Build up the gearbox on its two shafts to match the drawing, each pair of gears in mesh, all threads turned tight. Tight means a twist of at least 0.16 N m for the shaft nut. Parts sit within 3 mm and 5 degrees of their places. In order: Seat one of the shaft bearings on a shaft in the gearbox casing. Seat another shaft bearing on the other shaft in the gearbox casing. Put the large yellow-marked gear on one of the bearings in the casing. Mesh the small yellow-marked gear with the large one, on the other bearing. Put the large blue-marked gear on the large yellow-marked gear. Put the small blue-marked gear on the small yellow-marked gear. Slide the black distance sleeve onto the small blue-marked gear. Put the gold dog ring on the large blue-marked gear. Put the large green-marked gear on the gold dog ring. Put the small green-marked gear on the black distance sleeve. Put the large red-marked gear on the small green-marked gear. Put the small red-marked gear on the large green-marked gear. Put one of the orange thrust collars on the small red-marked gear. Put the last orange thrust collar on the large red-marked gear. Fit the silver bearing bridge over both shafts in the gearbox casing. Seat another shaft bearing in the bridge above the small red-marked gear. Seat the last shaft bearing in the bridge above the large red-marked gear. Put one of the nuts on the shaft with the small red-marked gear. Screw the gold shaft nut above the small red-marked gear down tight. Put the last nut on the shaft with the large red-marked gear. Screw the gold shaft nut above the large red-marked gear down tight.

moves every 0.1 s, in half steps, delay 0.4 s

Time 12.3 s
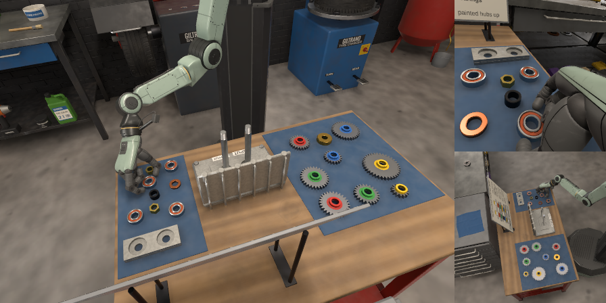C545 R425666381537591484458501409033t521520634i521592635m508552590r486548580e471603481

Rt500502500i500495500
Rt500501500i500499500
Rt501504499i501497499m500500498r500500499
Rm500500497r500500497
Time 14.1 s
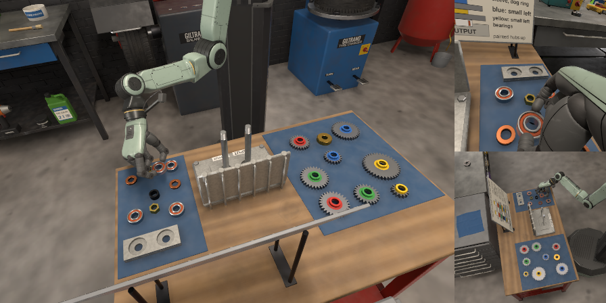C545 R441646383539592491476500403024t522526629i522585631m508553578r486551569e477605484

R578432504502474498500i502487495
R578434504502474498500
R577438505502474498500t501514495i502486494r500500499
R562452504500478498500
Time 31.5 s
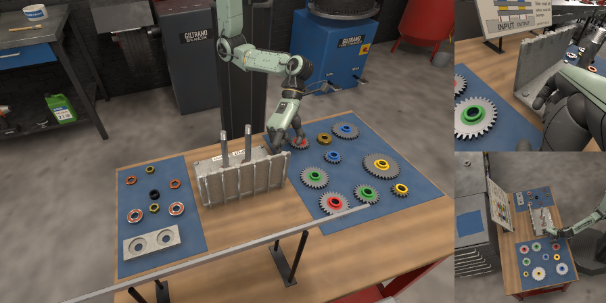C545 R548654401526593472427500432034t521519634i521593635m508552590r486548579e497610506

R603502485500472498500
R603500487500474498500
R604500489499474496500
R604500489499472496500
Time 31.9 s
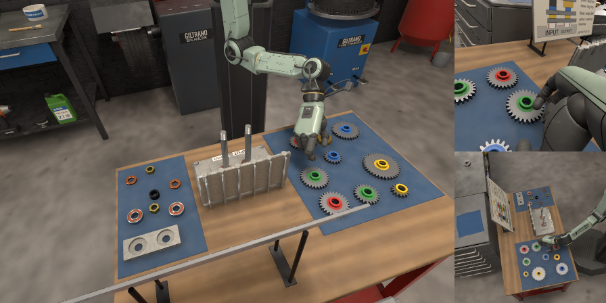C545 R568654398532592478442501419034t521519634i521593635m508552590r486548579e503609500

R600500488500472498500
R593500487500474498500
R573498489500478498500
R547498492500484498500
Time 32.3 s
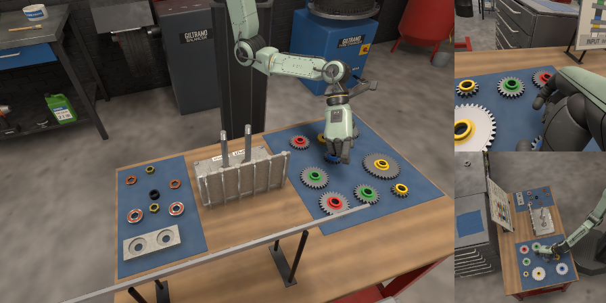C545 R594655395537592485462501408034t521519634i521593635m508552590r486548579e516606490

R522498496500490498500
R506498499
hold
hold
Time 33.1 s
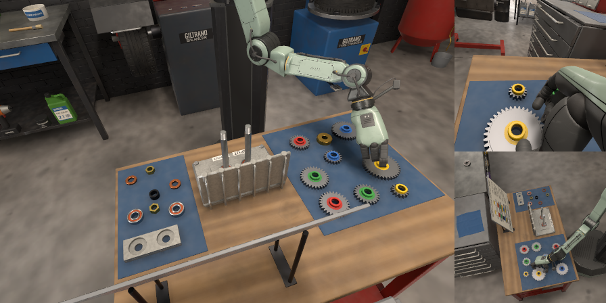C545 R611654393540591492479501402034t521519634i521593635m508552590r486548579e525603483

R513526495t500502500i500498500
R510526498t499498502
R506522499t500503500i501494498m500500498r500500498
R502518500t501501500i500500499m500501500r500500501
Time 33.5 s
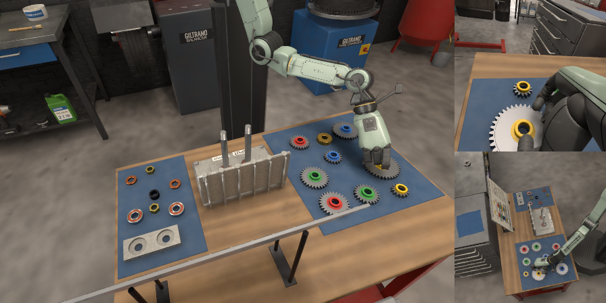C545 R615659392540591492479501402026t522525629i522587631m508552590r486548579e528601481

Ri500501500r500500501
Rm500500501
hold
hold
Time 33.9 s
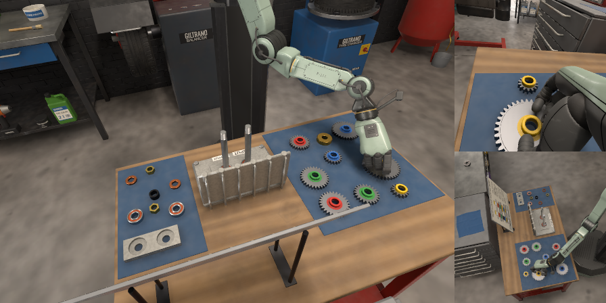C545 R616665392540591492479501402023t522526629i523583629m508552589r486548579e530600480

R500502500t500504499i500497500
Rt500506499i500495500
hold
Rt500503500i501495500
Rt500498500i501495500
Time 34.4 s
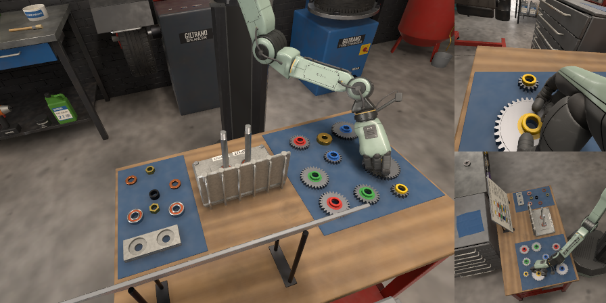C545 R616665392540591492479501402024t522526629i522586630m508552590r486548580e530600480

Rt500496500i501495500
Rt500501499i500498499r500500499
Rt501510497i501492496m500500497r500500497
Rt501517495i502486493m500499496r500500496
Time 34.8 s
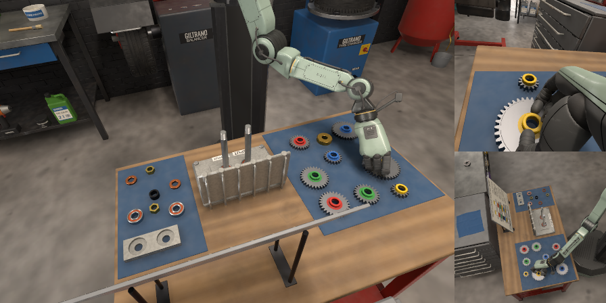C545 R616665392540591492479501402016t522531629i523579630m508552590r486548580e530600480

R500498502t502516495i503485493m500500496r500500496
Rt501517494i503482492m500500496r500500497
Rm500500496r500500497
R500500500m500500496r500501497
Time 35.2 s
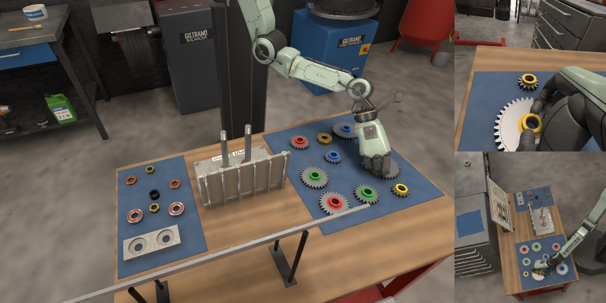C545 R616665392540591492479501402014t523532628i523578630m508552587r486548577e530600480

Rt502517493m500500496r500501497
Rm500500496r500501497
hold
Rm500501497r500501497
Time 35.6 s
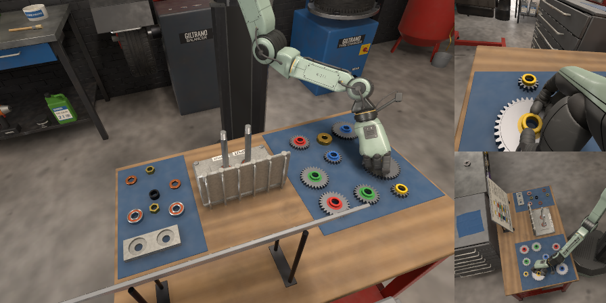C545 R616665392540591492479501402013t522533629i523578631m508552582r486549573e530600480

R500498500
R500496500
R500492500m500501499r500501499
R500490500
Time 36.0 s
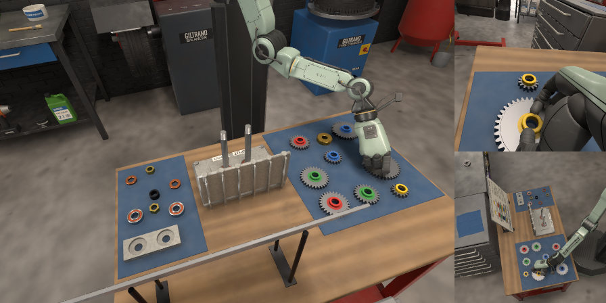C545 R616665392540591492479501402013t523533629i523578631m508552577r486550569e530600480

R500488500
R500488500
R500488500
R500486500
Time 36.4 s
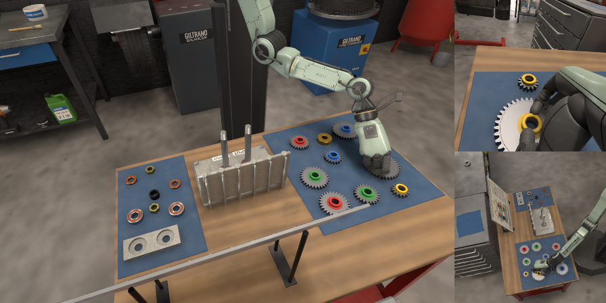C545 R616665392540592492479501402014t523533629i523578631m508554576r486551568e530600480

R498480500
R490468500
R480458500t501518491
R465450499
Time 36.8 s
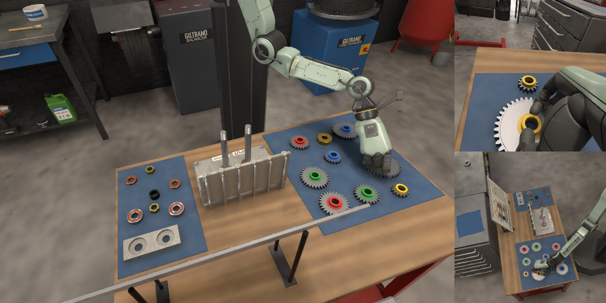C545 R616663392540591492479501402014t523533630i523577631m508554576r486551568e530600481

R446444497
R430438496
R418438497502500500500
R409440496
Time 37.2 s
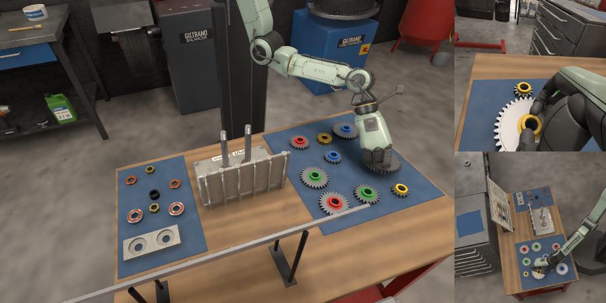C545 R612655392540591492479501402014t522533630i523577631m508554576r486551568e526602483

R407440497
R405442497
R405444495
R403448496
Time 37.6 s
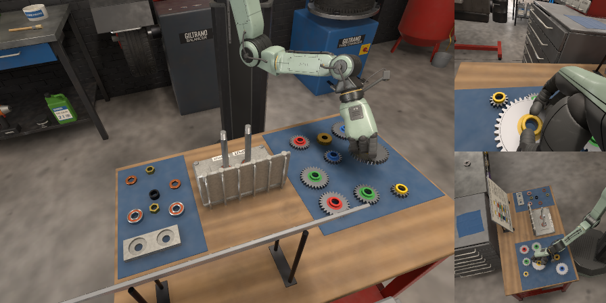C545 R595642391540591493479501402013t522533630i523577631m508554576r486551568e515606487

R403448496
R401450496
R401452496
R399454496
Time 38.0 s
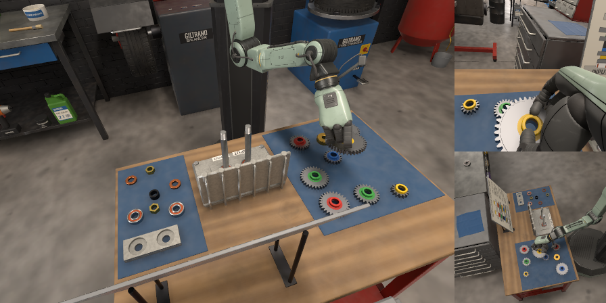C545 R574631390540591493479501402013t522533630i523577631m508554576r486551568e507608492

R399456496
R397460497
R397464497
R395466497
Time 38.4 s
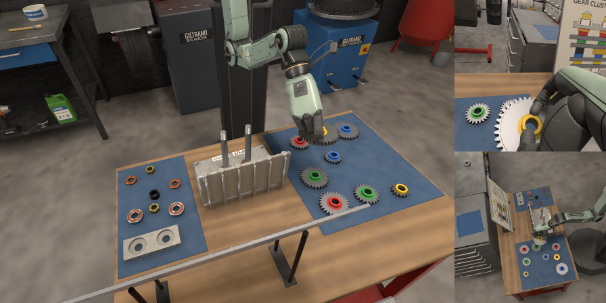C545 R555622390540591493479502402013t522533630i523577631m508554576r486551568e502609494

R393470498
R393476498
R393482498
R394490499
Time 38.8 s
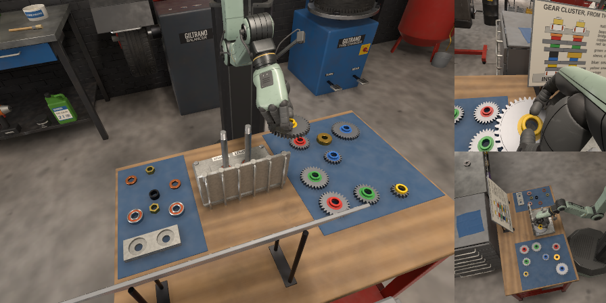C545 R532614389540591493479501402013t521533630i523577631m508554576r486551568e499609495

R396494499
R408500501
R425506501
R445508501
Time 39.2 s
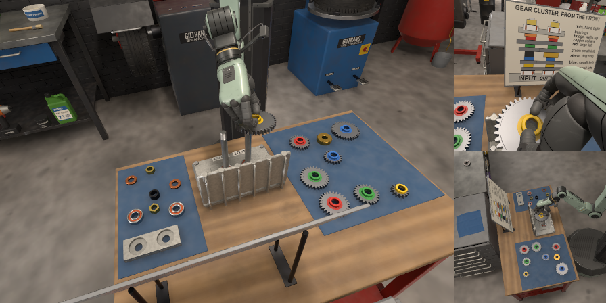C545 R506610388540591493479502402013t521533630i523577631m508554576r486551568e494609493

R463508499
R480506500t503518490i503483491
hold
R498496502
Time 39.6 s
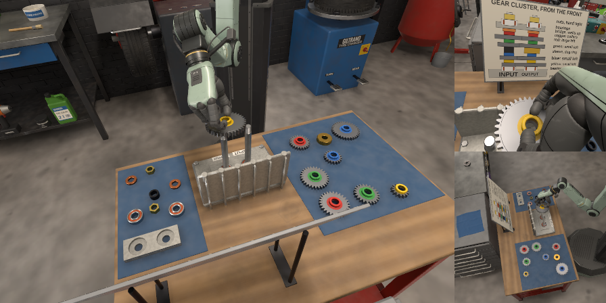C545 R489611388541591493479502402013t521533630i523577631m508554576r486551568e491608491

hold
hold
R510502498
R519508494
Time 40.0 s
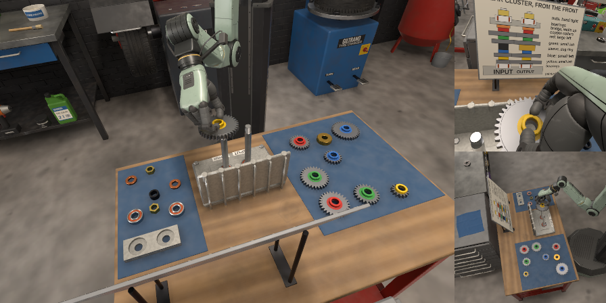C545 R486613388540591493479502402013t522533630i523577631m508554576r486551568e490608491

R515514495
R504516499
R500516502
R498516502
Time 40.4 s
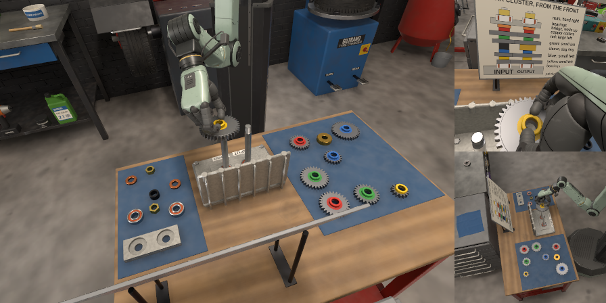C545 R488614388540591493479502402013t522533630i523577631m508554576r486551568e491608492

R498516502
R498514500
R500516500
R500520502
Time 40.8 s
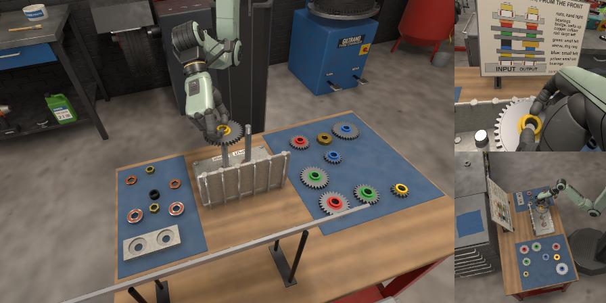C545 R489618387540591493479502402013t523533630i523577631m508554576r486551568e492609493

R500532502
R500540500
R498550500
R498554502
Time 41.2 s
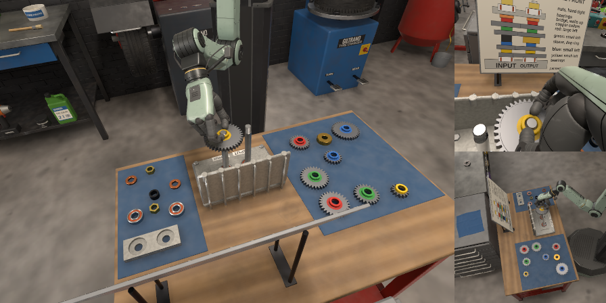C545 R489623388540591493479502402013t523533629i523577631m508554576r486551568e492609496

R500558502
R500558500
R500556502
R500552502
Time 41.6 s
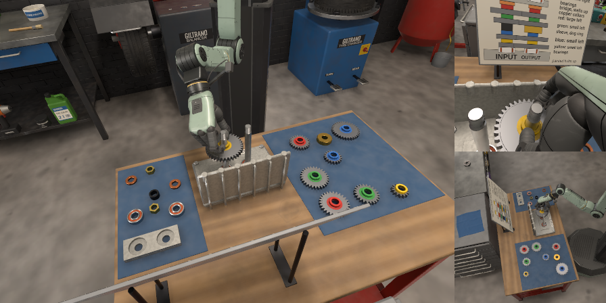C545 R489635388540591493479502402013t523533629i523577631m508554576r486551568e494609500

R498544500
R498534500
R500522500
R500514502
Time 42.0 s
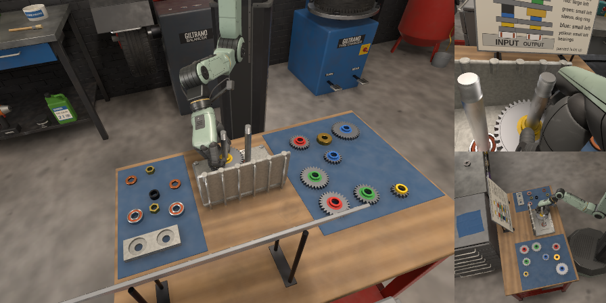C545 R489649388540591493479502402013t523533629i523577632m508554576r486551568e495610503

hold
hold
R500502500
hold
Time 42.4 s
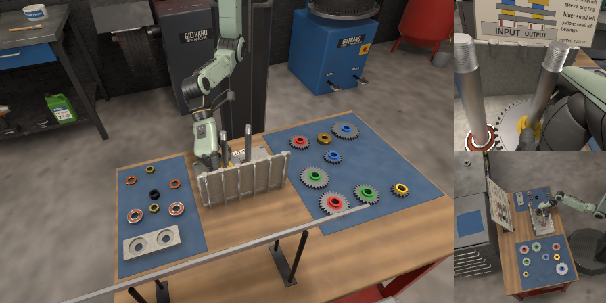C545 R489655387540591493479502402013t523533629i523577631m508554576r486551568e495610504

R500506500t500514494i502487494
R500504500t500505498i501495498
Rt500499500i500501500
hold
R500502500t500499500
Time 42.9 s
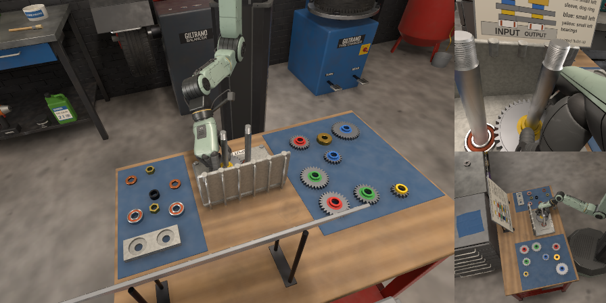C545 R489655388540591492479501402013t523533629i523577631m508554576r486551568e495610504

Rt500498500i500502500
R500496502t500496500i500504500
R500488502t500493501i499508500m500499504r500499503
R498476500t499495500m500499507r500498507
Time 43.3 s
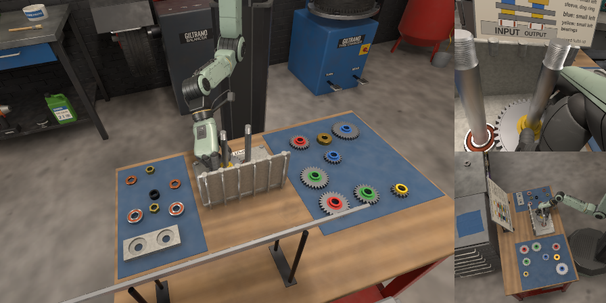C545 R489655387540591493479502402015t523532629i523578631m508554576r486551568e495610504

R492460502t499498499i499504499m500500507r500497508
R484444503m500500507r500498507
R476428505m500500506r500499505
R473416506m500499505r500500503
R480406504500500500500
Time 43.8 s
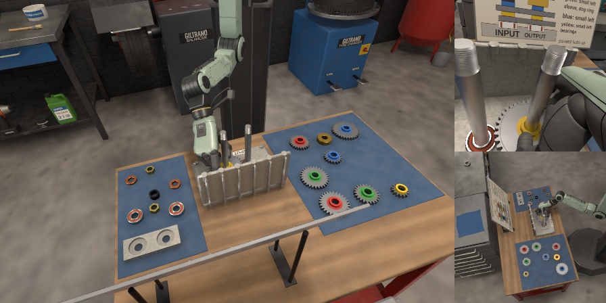C545 R489652388540591493479502402024t523526630i522585631m508553580r486550571e495610504

R498404500
R529416492502502500500m500500501r500500501
R560434485502504500500
R585456478
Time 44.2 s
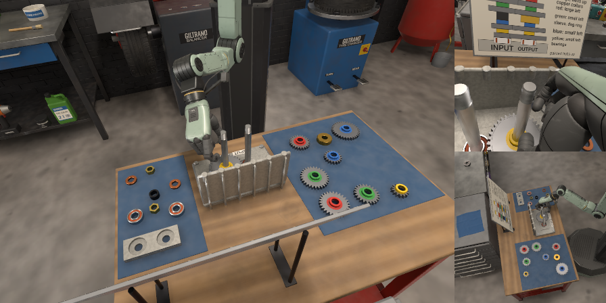C545 R484637389540591492478501402025t522526629i522587630m508553588r486548579e494609501

R597476476500502498500
R601494477500502498500
R602502479500502500500
R602510479500502500500
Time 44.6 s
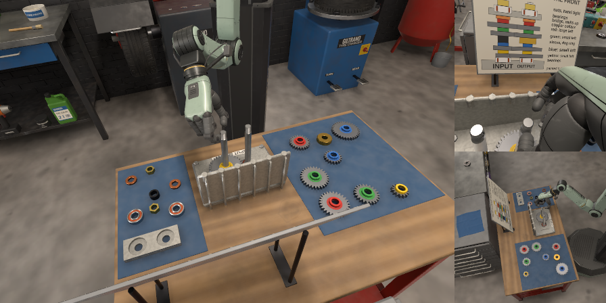C545 R492618387539592491476501403024t522526629i522587630m508552589r486548580e493609494

R600516479500502498500
R600520479498502498500
R600524481498502498500
R598528482500502498500
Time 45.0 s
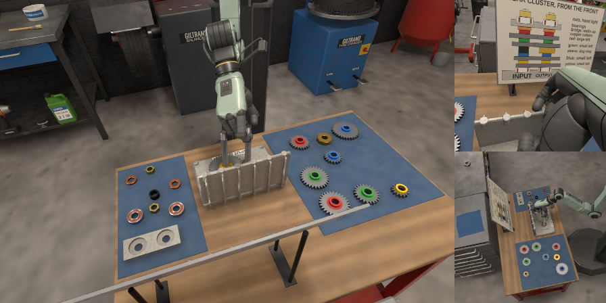C545 R515617382539592491474502403024t522526629i522587630m508552590r486548580e497608491

R596530482500502498500
R597532484500502498500
R597534486500502500500
R595538486498502500500
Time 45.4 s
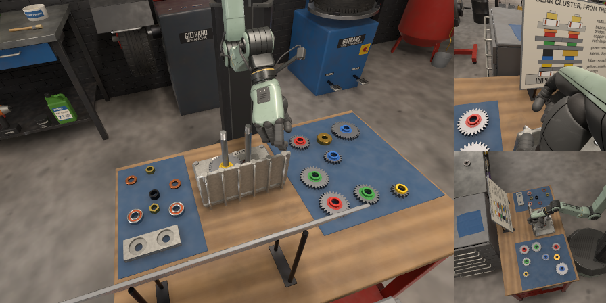C545 R535621378539592490473501404024t522526629i522587630m508552590r486548580e500608489

R595538486498502498500
R594540489500502498500
R594542489500502500500
R594544489500502500500
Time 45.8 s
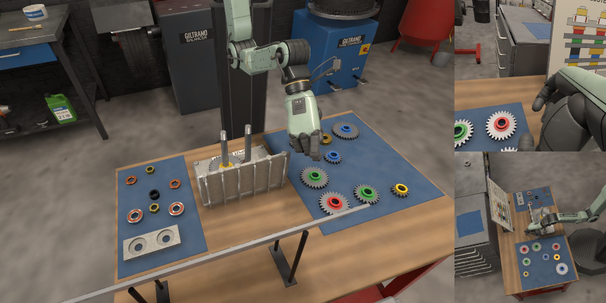C545 R557628374539592490471502404024t522526629i522587630m508552590r486548580e506606484

R592546491500502498500
R592546491498502498500
R592544491
R588542492500502500500
